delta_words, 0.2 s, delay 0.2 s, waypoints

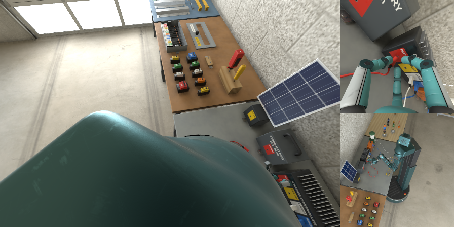R 495 653 -31, 87 47 10, 33 -44 -83, 24, tips 0 -20 152, 18 10 152, -17 10 152. Base. Head 41 64. Camera 720, 0 90 44, 100 0 0

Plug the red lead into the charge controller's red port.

R left 7 down 10 near 2 tipaway 0 close 1t500500500i499500500m501500500 B500500500 E498500
